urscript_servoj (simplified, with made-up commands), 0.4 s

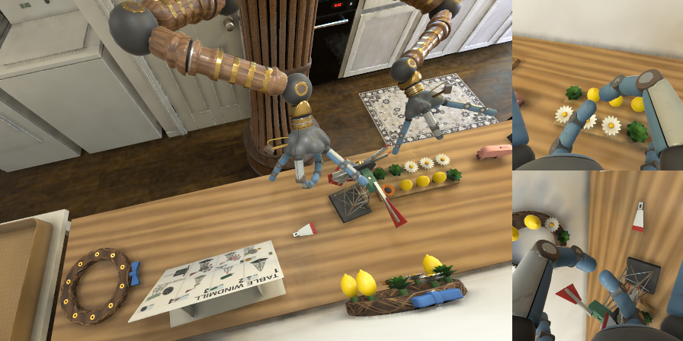R joints 40 109 -106 118 51 -61 -43, 778 -114 1085, 69 3 -72, -56 66 -51, 12, tips 0 -16 163, 145 0 158, 0 16 163, -145 0 158. L joints 85 69 -111 135 -5 -70 -145, 686 394 1009, 90 21 -38, 43 -62 65, 13, tips 0 16 163, 146 0 158, 0 -16 163, -146 0 158. Torso joints 333. Base. Camera 1043 -287 1754, -47 2 -88, 20 97 -9
right: servoj([0.6901, 1.8982, -1.8534, 2.0649, 0.8948, -1.0684, -0.7560])
right: rq_move(239)
right: set_thumb([0.000, -0.016, 0.163])
right: set_index([0.145, 0.000, 0.158])
right: set_middle([0.000, 0.016, 0.163])
right: set_ring([-0.145, 0.000, 0.158])
left: servoj([1.4752, 1.1957, -1.9424, 2.3541, -0.0953, -1.2191, -2.5295])
left: rq_move(238)
left: set_thumb([0.000, 0.016, 0.163])
left: set_index([0.146, 0.000, 0.158])
left: set_middle([0.000, -0.016, 0.163])
left: set_ring([-0.146, 0.000, 0.158])
set_torso([0.333])
set_base([0.000, 0.000, 0.0000])

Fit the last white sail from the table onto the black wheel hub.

right: servoj([0.6359, 1.8884, -1.9036, 1.8242, 1.2390, -0.9820, -1.2742])
right: set_thumb([0.000, -0.015, 0.163])
right: set_ring([-0.146, 0.000, 0.157])
left: servoj([1.4757, 1.1961, -1.9423, 2.3549, -0.0950, -1.2189, -2.5296])
left: rq_move(237)
left: set_index([0.145, 0.000, 0.158])
set_base([0.000, 0.000, 0.0004])
